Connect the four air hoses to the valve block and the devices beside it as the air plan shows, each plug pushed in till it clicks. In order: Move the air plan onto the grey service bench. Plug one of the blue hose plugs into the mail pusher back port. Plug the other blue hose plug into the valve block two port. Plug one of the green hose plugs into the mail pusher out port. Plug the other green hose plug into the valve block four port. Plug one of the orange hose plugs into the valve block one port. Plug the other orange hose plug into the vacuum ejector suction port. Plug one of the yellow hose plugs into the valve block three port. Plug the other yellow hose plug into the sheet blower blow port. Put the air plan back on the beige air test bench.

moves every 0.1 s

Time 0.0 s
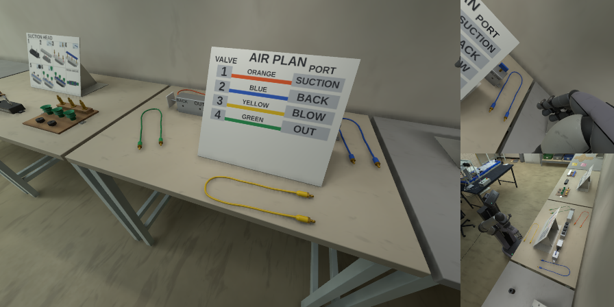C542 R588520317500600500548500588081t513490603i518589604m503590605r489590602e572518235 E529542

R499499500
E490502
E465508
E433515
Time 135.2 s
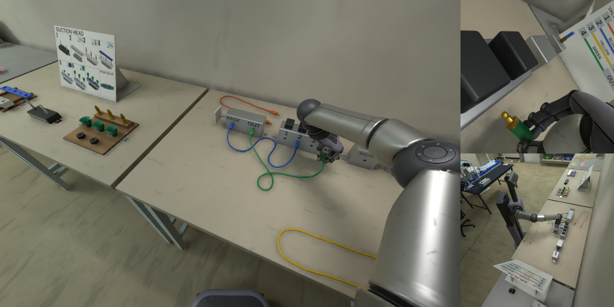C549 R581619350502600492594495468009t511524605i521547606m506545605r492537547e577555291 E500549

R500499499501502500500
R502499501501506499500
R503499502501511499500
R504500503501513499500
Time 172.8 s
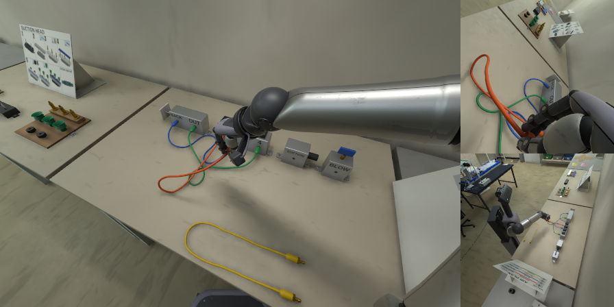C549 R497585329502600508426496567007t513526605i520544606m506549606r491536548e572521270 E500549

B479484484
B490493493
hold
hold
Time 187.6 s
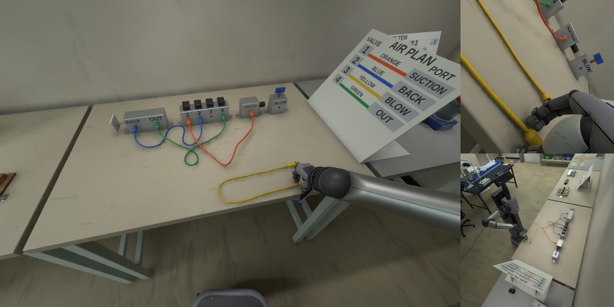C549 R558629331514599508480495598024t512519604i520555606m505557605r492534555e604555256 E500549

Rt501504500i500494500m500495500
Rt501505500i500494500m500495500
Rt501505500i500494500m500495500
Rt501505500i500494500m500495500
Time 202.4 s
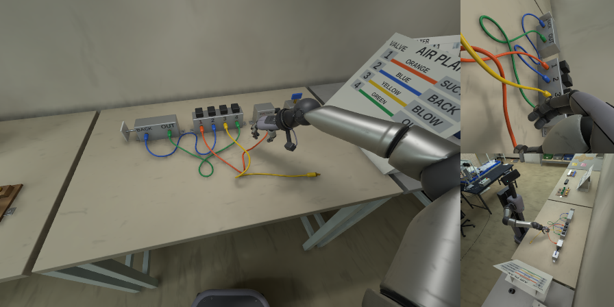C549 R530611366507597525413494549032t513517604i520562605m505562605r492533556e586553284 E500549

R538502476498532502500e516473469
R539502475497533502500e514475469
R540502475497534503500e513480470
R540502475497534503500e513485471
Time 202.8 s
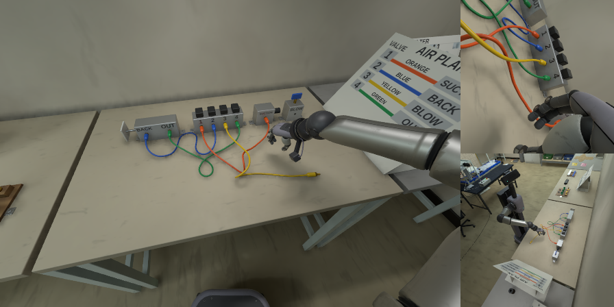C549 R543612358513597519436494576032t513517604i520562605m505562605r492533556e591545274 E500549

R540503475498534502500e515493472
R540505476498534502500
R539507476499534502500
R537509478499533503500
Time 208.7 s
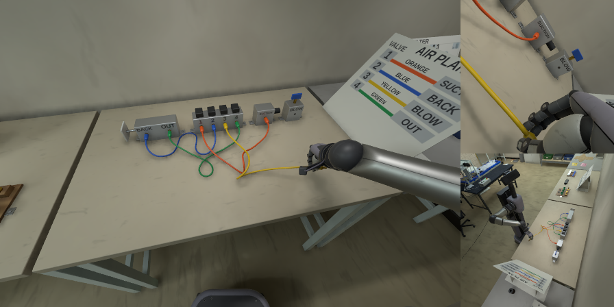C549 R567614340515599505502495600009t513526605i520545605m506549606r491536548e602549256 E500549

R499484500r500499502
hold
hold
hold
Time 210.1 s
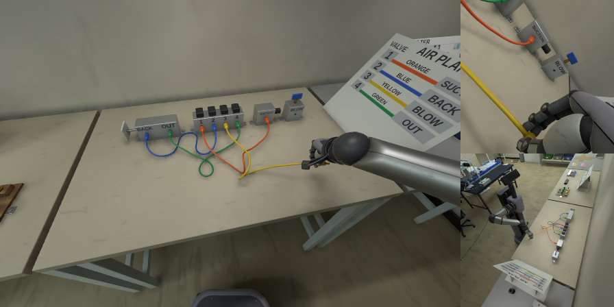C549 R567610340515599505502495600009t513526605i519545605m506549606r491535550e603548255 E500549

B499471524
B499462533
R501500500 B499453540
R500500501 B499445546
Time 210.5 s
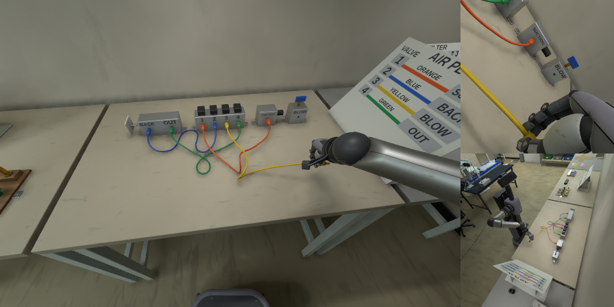C549 R567610340515599505502495600009t513526605i519545605m506549606r491535550e603548255 E500549

B500439551
B500434556
B500430559
B500428561
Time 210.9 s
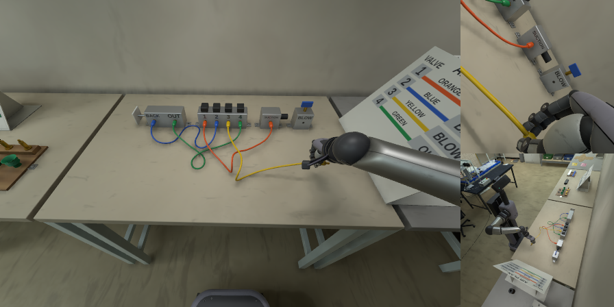C549 R567610340515599505502495600009t513526605i519545605m506549606r491535550e602548255 E500549

B501428561
B501429560
B500431558
B500435555
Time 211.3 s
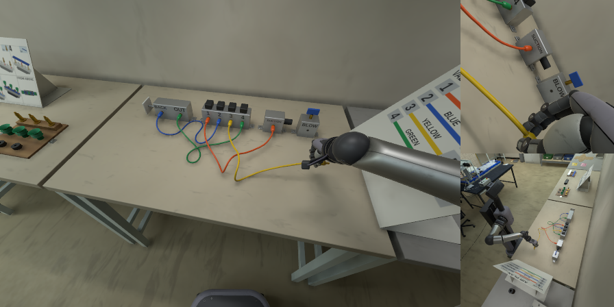C549 R567610340515599505502495600009t513526605i519545605m506549606r491535550e602548255 E500549

B500440550
B500447545
B499455539
B499464531
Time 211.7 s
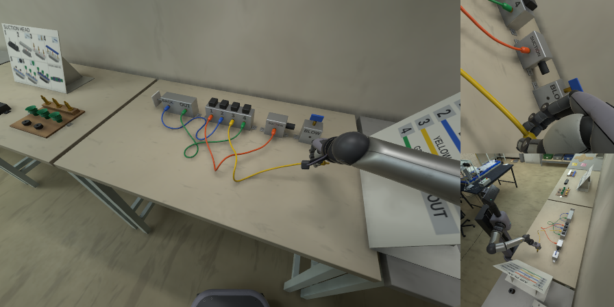C549 R567610340515599505502495600009t513526605i519545605m506549606r491535550e601548255 E500549

B499473523
B500483515
B500492507
hold
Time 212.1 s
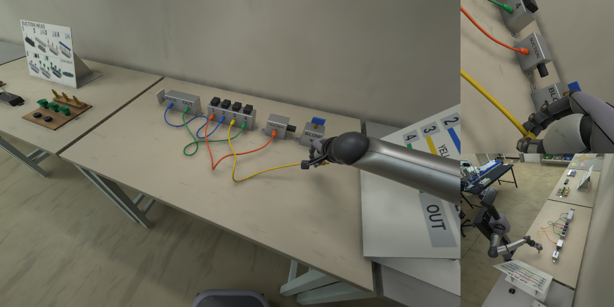C549 R566610340515599505502495600009t513526605i519545605m506549606r491535550e601548255 E500549

hold
hold
hold
hold
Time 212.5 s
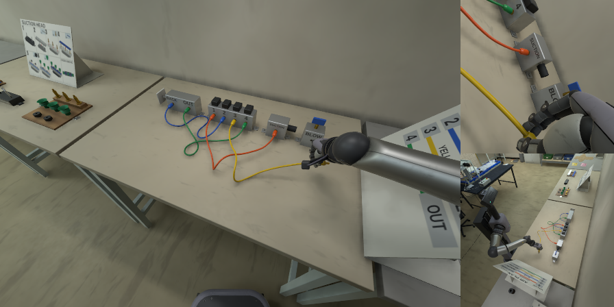C549 R567610340515599505502495600009t513526605i519545605m506549606r491535550e602548255 E500549

hold
hold
R499501504500494500500
R500503510500488500500
R500505516500481500500
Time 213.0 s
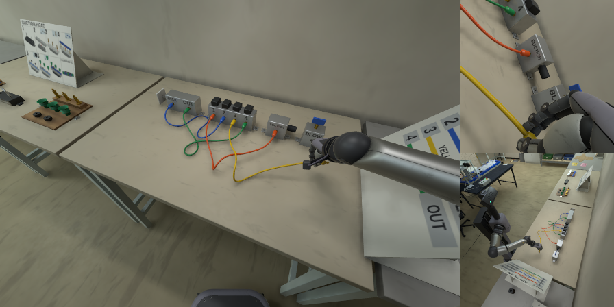C549 R567611341515599505497495600009t513526605i519545605m506549606r491535550e602548255 E500549

R501506520500476500500
R500507522500472500500
R501507523500471500500
R501508524501470500500t500508498i500497499m499494498
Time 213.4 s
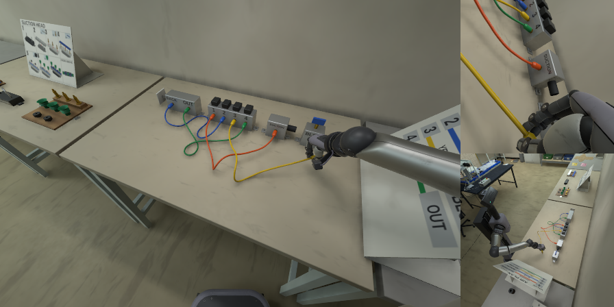C549 R567613348513599508469496595009t513526605i519545605m506549606r491535550e601548258 E500549

R502508524501470500500t500510498r500501500
R503508524502470500500t500511497i499496499m499493498r500501499
R503508523501471500500t501512496i499496498m500492497r500501498
R503508520501474500500t501513496i499495498
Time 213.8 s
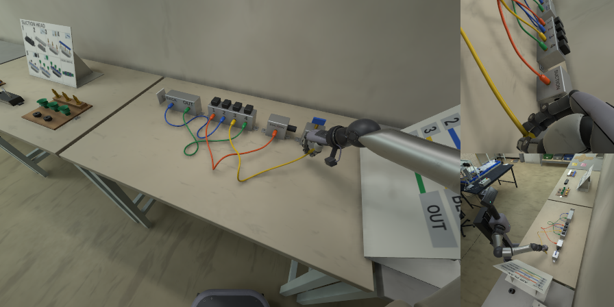C549 R568616355510599512444496582008t513526605i520545605m505549607r491535549e600553265 E500549

R503508518501477500500t501513496i499494498m500491496
R503508516501484500500r500501499
R504508514501490500500i499495498
R503506510
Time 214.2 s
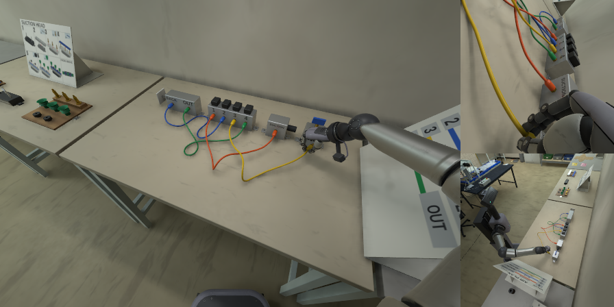C549 R569619361506599514426495567007t513527605i520544605m506549607r491536548e598559271 E500549

Rt500512497m499492497
Rt500510497i499497499m499493497
hold
Rt500509497i499498499r500499500
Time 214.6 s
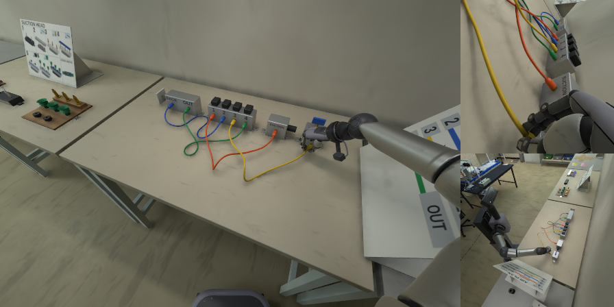C549 R570620363506599515424495565007t513526605i520544605m506548607r491537547e597559272 E500549

Rt500508498i499498499m499494497r500499501
Rr500499502
hold
R499498499r500499502
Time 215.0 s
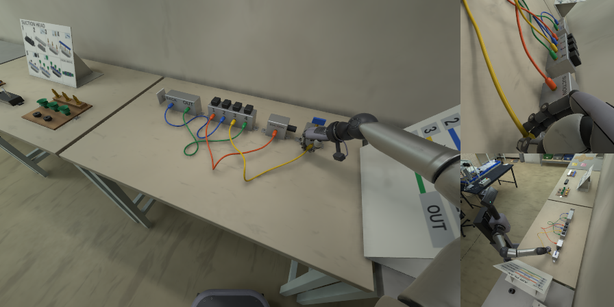C549 R570620363506599515424495565008t513526605i520544605m505548606r491535549e597559272 E500549

hold
hold
hold
R501498499501495499500
R502498499503490499500
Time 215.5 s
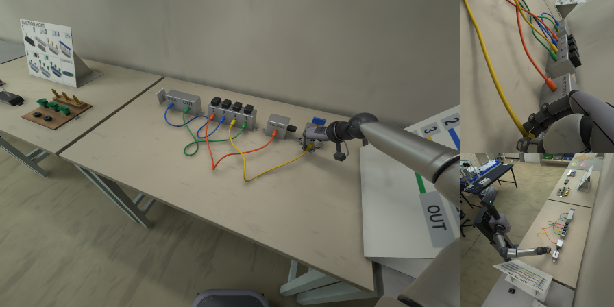C549 R570620363506599515423495563008t513526605i519544605m505548606r491535550e597559272 E500549

R502498499504486498500
R502499499504484499500
R502499499504484498500
R502499499504483498500
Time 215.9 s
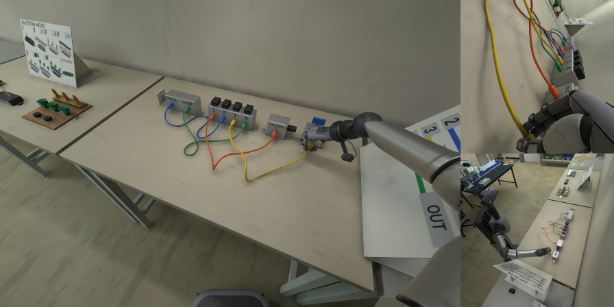C549 R571620363505598521413494549008t513526605i519544605m505548606r491535550e597562273 E500549

R502498499504484498500
R502498499504484499500
R503500500503489499500
R502501502
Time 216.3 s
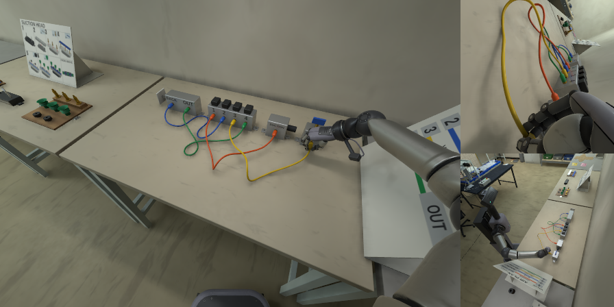C549 R572620363502597525406493534008t513526605i519544605m505548606r491535550e597564274 E500549

R502503503
R501503504
R502503504
R502502504
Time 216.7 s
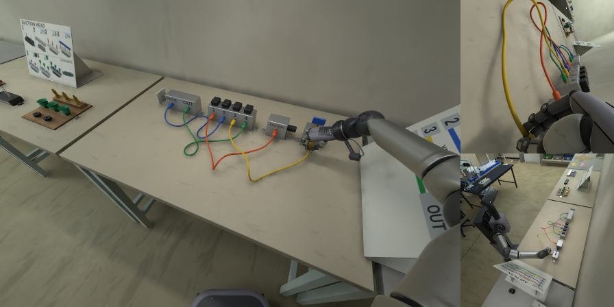C549 R573621365502597526406494533008t513526605i519544605m505548606r491535550e596564276 E500549

R502500503
R501498504
hold
Ri500497499
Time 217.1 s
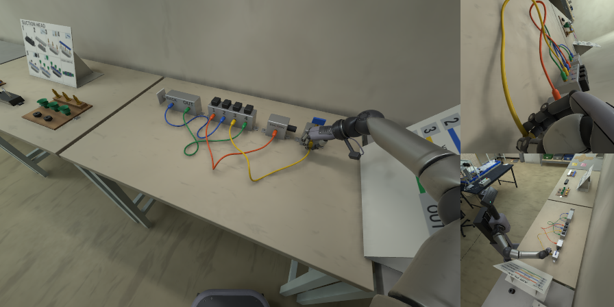C549 R574621366502597525406493533008t514526605i520544605m505548606r491535550e595565277 E500549

Rt500510497m500493497r500501499
Rt500511497i499496499
Rt500512497i499495499m500492497r500501498
Rt500513496i498495498
R501499501t501520493i498491496m499488494
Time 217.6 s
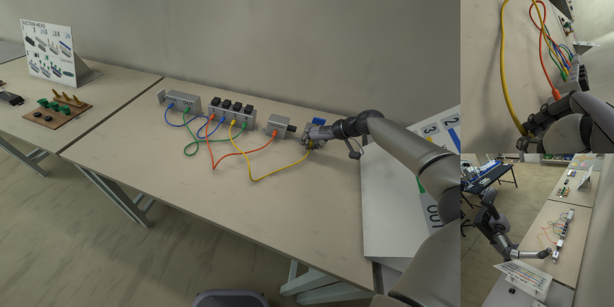C549 R574621366502597525406493534007t514526605i520544606m506548607r491536549e595565277 E500549

R502499502t502529487i496487494m498484491
R503499504t502530487i497487494m498483491
R504500507t502530486r500500499
R505500509i499486493
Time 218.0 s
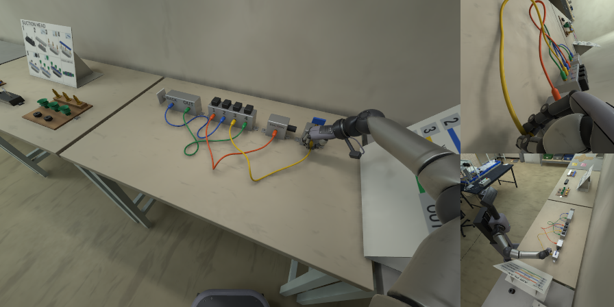C549 R574621366502597525406493533006t515527605i519543605m508547606r491536548e594565278 E500549

R506501510i495487494
R505501510t500530486
R507500511
R507501512
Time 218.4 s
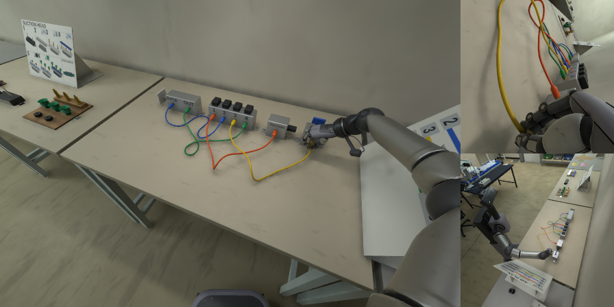C549 R575621369502597525406493533005t517528605i523543605m509548607r491536547e593566282 E500549

R506501511
Rt499530486m495481490
hold
hold
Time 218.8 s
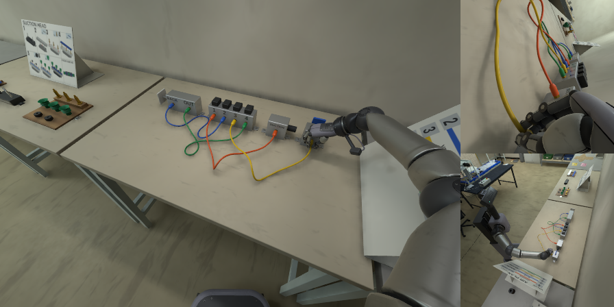C549 R576620370502597525406493533005t518529605i524544605m507549607r491536547e592566283 E500549

R502500504
R500499500
R498499497
R497499494
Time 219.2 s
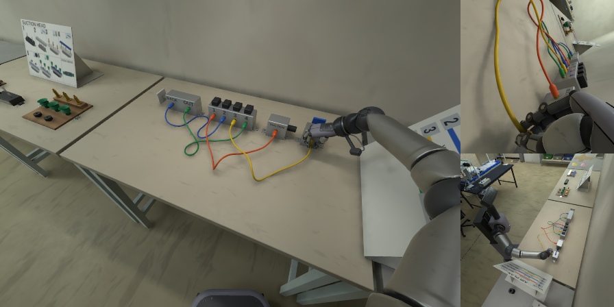C549 R575620369502597525406493533005t517529605i523543605m506548607r491536547e593566281 E500549

hold
R498499495
hold
hold
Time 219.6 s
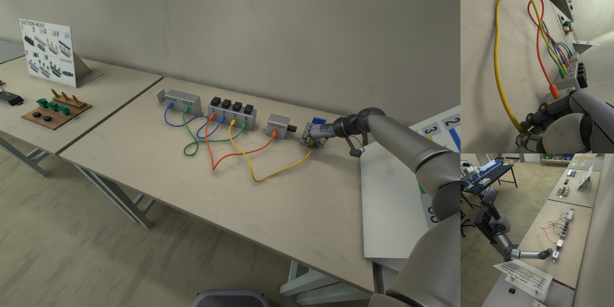C549 R575620368503597526406493534004t517528605i523543605m506548607r491536547e593565278 E500549

hold
R499499498t499527488i494490495m498485491
R500499499t497512495i497500499m499496496r500499503
R500499500t496495499i499513500m499509498r500498507
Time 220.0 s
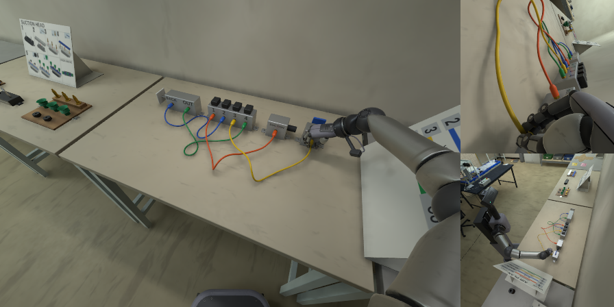C549 R575620368502597526406493534005t515529605i520544605m508548607r491536547e593565279 E500549

R500498500t497489500i501514501m498513499r500499506
R498494498t497486500i501515500m499513499r500499505
R497488494i499510500m499508500r500500503
R496480490t499496500m499503500
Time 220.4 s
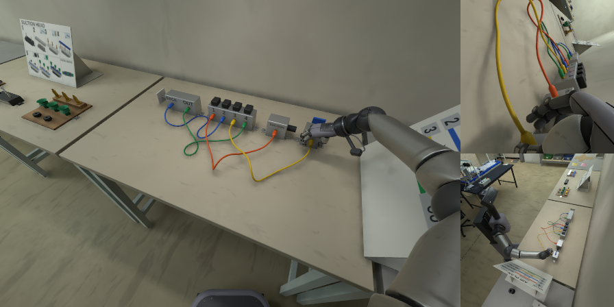C549 R575620368502597526406493534029t513519604i521558606m506561605r491534554e593564279 E500549

R494474487i499502500
R494474487t500501500m500499500
R494478489
R496486492
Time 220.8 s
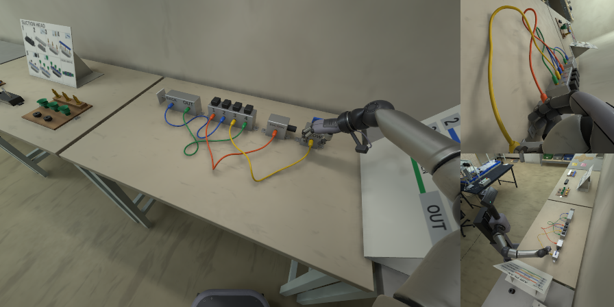C549 R573611364503597526406493534033t512517604i520562606m505562605r491534555e596561274 E500549

hold
hold
hold
hold
R499497499
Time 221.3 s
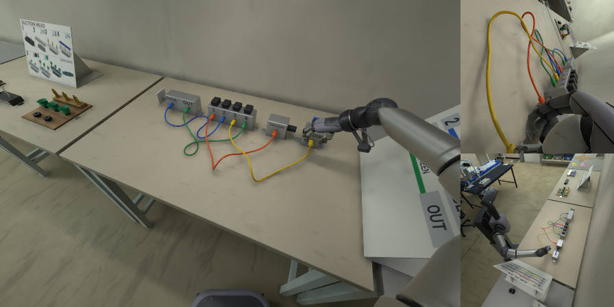C549 R573610363502597526406494534032t512517604i520562606m505562605r491534555e597560273 E500549

R499492499e501497500
R499483500e501489500
R499475500e500479500
R499468499e500473500
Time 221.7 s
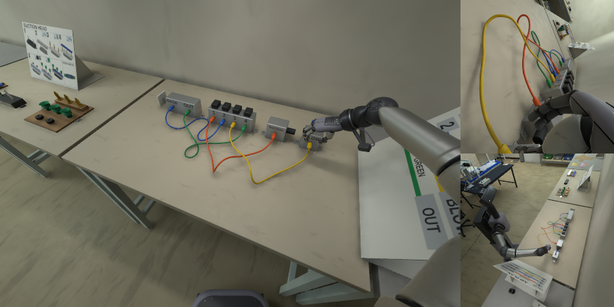C549 R573609363502597526406493534032t512517604i520562606m505562605r491534555e597561273 E500549

R499468499e500473500
R499470499e500473500
R499472499e500474500
R499475499e500475500
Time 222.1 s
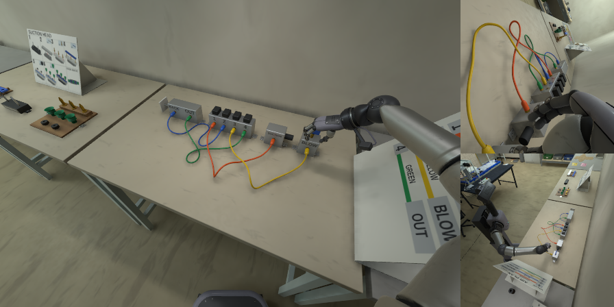C549 R573608363502597526406493534032t512517604i520562606m505562605r491534555e597561273 E500549

R499475499e500476500
R499476499e500477501
R499476500e500477501
R499476500e500476501
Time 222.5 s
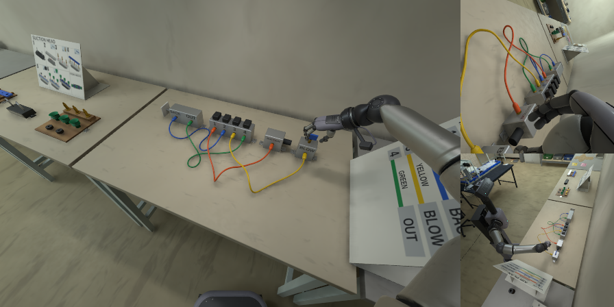C549 R573608363502597526406493534032t512517604i520562606m505562605r491534555e597560273 E500549

R499478499e501476500
R499484499e501482500
Re500488501
hold
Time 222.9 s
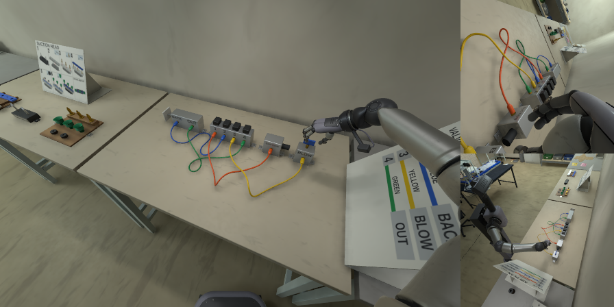C549 R573610363502597525406494534032t512517604i520562606m505562605r491534555e597561273 E500549

hold
hold
hold
R503494497500502500500t500495500i500505500m500505500
R508490494499506499500t500487500i500513500m500514500
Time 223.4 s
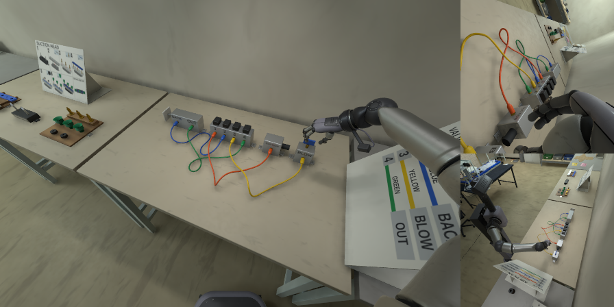C549 R573610363502597525406494534033t512516604i520562606m505562605r491534555e597561273 E500549

R513486492498513499500t500486500i500514500m500514500
R514485491498520499500
R515483491497527499500
R516483491496531499500
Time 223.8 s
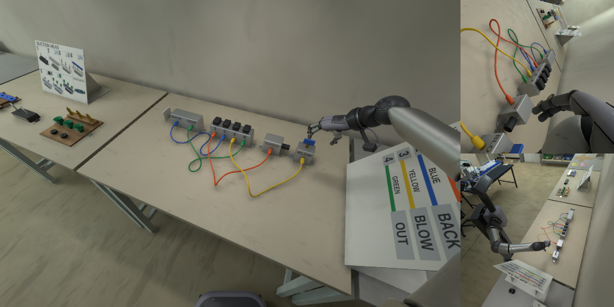C549 R577606361507597523412495547060t512503604i520576606m505575605r491534555e599558268 E500549

R517482491496533499500e508491480
R518482491496534499500
R518481491496534500500
R518481491496534501500
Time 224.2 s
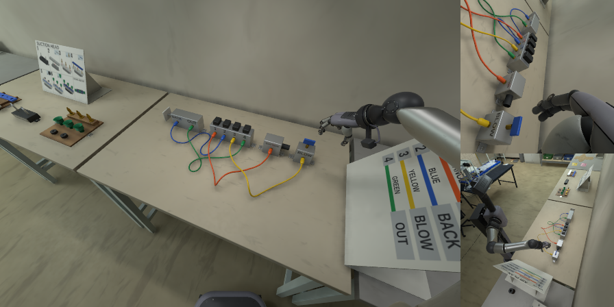C549 R584600358516598513438499579061t512502604i520576606m505576605r491534555e602555262 E500549

R518481491496534501500
R519482491495535501500
R519482492496535502500
R519481492496535502500e498490496
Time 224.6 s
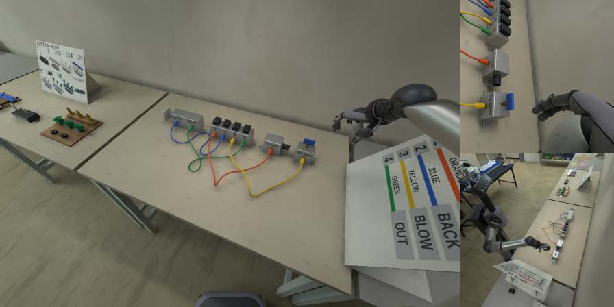C549 R590595355517598503467502594061t512502604i520576606m505576605r491534555e602551258 E500549

R519481491496534502500
R519481491496534503500
R519482491497534503500
R519482491497534503500
